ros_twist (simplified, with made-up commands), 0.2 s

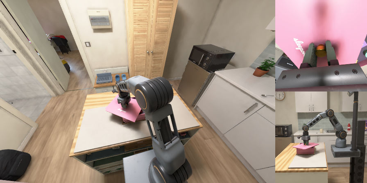R 504 130 1024, 0 0 -100, 80 -61 0, 25. Base. Camera 22 147 1581, 73 -18 -66, -24 -97 0

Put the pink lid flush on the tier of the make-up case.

twist: {linear: {x: 0.008, y: -0.109, z: 0.001}, angular: {x: 0.01, y: 0.01, z: 0.67}}
gripper: {position: 0.000}
cmd_vel: {linear: {x: 0.000, y: 0.000}, angular: {z: 0.00}}
